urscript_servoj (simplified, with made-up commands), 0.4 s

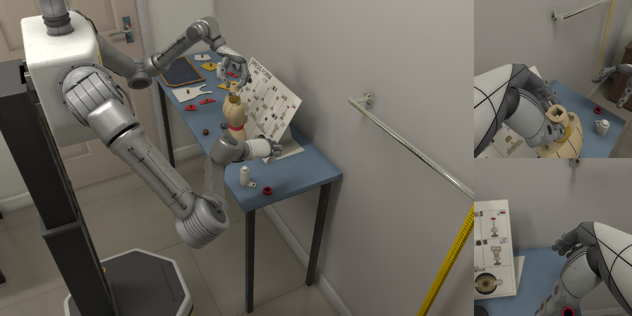R joints 25 47 -65 112 -18 -51 127, 593 -122 988, 34 55 -76, 92 -36 15, 100, tips 9 -7 134, 24 109 135, 7 109 135, -11 110 131. L joints 30 27 -14 116 58 -87 28, 601 118 1132, -22 -41 -88, -88 48 0, 28, tips 15 -28 134, 25 -73 135, 7 -73 135, -11 -47 60. Torso joints 910. Base. Camera 45 -1137 1916, 31 70 -64, 91 -42 -1
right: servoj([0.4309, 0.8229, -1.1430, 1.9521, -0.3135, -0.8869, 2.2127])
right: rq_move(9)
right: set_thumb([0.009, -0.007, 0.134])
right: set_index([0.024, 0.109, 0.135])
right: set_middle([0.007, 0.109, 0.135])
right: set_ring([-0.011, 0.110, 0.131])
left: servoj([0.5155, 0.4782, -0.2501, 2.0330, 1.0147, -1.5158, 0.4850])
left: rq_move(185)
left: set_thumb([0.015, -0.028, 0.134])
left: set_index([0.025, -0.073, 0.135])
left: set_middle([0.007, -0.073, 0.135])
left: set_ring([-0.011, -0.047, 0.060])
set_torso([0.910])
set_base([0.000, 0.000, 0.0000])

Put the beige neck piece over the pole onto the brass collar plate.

left: servoj([0.4878, 0.4697, -0.2641, 2.0113, 0.9996, -1.4786, 0.4473])
left: rq_move(222)
left: set_thumb([0.014, -0.038, 0.131])
left: set_index([0.024, -0.068, 0.134])
left: set_middle([0.007, -0.069, 0.133])
left: set_ring([-0.011, -0.046, 0.060])
set_base([0.000, 0.000, 0.0003])
